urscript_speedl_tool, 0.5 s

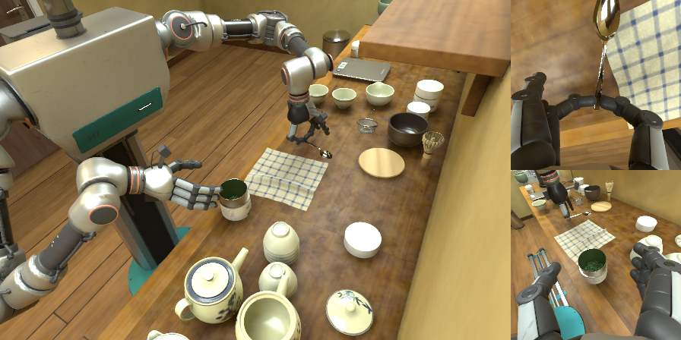R -173 549 563, 80 46 38, 43 0 -90, 109, tips 0 -64 145, 23 63 147, 0 63 147, -23 63 147. L 102 671 843, 11 99 -5, -79 5 -61, 3, tips 0 14 129, 23 -79 145, 0 -7 131, -23 -84 143. Base. Camera 1575, -6 68 73, 100 9 0

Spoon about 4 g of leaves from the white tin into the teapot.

speedl(in_tool([0.000, 0.000, 0.000, 0.00, 0.00, 0.00]), a=5) # right
rq_move(33) # right
set_thumb([0.000, 0.000, 0.000]) # right
set_index([0.000, 0.000, 0.000]) # right
set_middle([0.000, 0.000, 0.000]) # right
set_ring([0.000, 0.000, 0.000]) # right
speedl(in_tool([0.000, 0.000, 0.000, 0.00, 0.00, 0.00]), a=5) # left
rq_move(255) # left
set_thumb([0.000, 0.000, 0.000]) # left
set_index([0.000, 0.000, 0.000]) # left
set_middle([0.000, 0.000, 0.000]) # left
set_ring([0.000, 0.000, 0.000]) # left
set_base([-0.038, 0.223, -0.566])
